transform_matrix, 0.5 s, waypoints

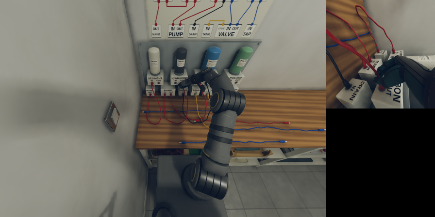R 641 8 998, 53 1 -85, -1 100 0, 3, tips 14 33 103, 20 48 105, 6 50 105. Base. Head 0 52. Camera 13 159 1538, 62 0 -79, 0 -100 0
matrix: -0.851 -0.012 0.526 0.641 -0.009 1.000 0.008 0.008 -0.526 0.002 -0.851 0.998; gripper: 0.003; thumb: 0.014 0.033 0.103; index: 0.020 0.048 0.105; middle: 0.006 0.050 0.105
base: 0.000 0.000 0.000
head: -0.001 0.909

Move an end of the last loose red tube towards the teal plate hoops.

matrix: -0.851 0.035 0.524 0.623 0.033 0.999 -0.014 0.000 -0.525 0.005 -0.851 1.027; gripper: 0.027; thumb: 0.013 0.020 0.105; index: 0.020 0.059 0.105; middle: 0.005 0.059 0.105
